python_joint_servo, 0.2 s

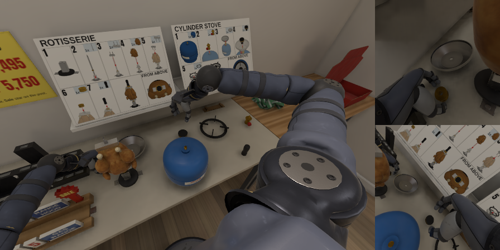R joints 74 82 -69 128 66 -67 44, 469 -320 273, 0 0 -100, 100 8 0, 44, tips 15 17 124, 24 76 125, 6 76 126, -10 40 66, -22 39 59. L joints 56 13 -63 48 79 -48 -23, 651 32 23, -15 -15 -98, -71 71 0, 50, tips 15 -15 124, 24 -80 126, 6 -80 125, -10 -40 66, -21 -39 59. Torso joints 709. Base. Head -40 45. Camera 113 -53 663, 54 -46 -71, -64 -77 0
right.servo_j([1.295, 1.430, -1.208, 2.227, 1.159, -1.177, 0.775])
right.gripper.move(0.044)
right.move_thumb(0.015, 0.017, 0.124)
right.move_index(0.024, 0.076, 0.125)
right.move_middle(0.006, 0.076, 0.126)
right.move_ring(-0.010, 0.040, 0.066)
right.move_little(-0.022, 0.039, 0.059)
left.servo_j([0.981, 0.230, -1.107, 0.834, 1.387, -0.844, -0.393])
left.gripper.move(0.050)
left.move_thumb(0.015, -0.015, 0.124)
left.move_index(0.024, -0.080, 0.126)
left.move_middle(0.006, -0.080, 0.125)
left.move_ring(-0.010, -0.040, 0.066)
left.move_little(-0.021, -0.039, 0.059)
torso.move(0.709)
base.move(0.000, 0.000, 0.000)
head.move(-0.699, 0.784)

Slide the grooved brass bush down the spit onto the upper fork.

right.gripper.move(0.045)
right.move_index(0.024, 0.077, 0.125)
right.move_middle(0.006, 0.077, 0.125)
right.move_little(-0.021, 0.039, 0.059)
left.servo_j([0.973, 0.220, -1.106, 0.816, 1.387, -0.832, -0.407])
left.gripper.move(0.040)
left.move_thumb(0.015, -0.020, 0.124)
left.move_index(0.024, -0.077, 0.125)
left.move_middle(0.006, -0.078, 0.125)
left.move_ring(-0.010, -0.040, 0.065)
head.move(-0.697, 0.784)
